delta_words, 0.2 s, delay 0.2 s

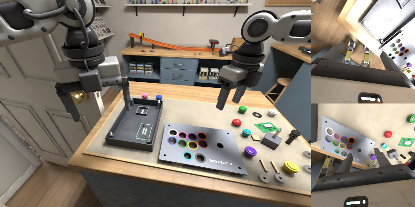R 232 243 338, 0 100 0, 88 0 47, 65. L -130 205 252, 0 100 0, 94 0 34, 110. Base. Camera 418, 0 59 81, 100 0 0

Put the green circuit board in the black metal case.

R right 100 away 21 ccw 30 close 33 L right 1 B500500500
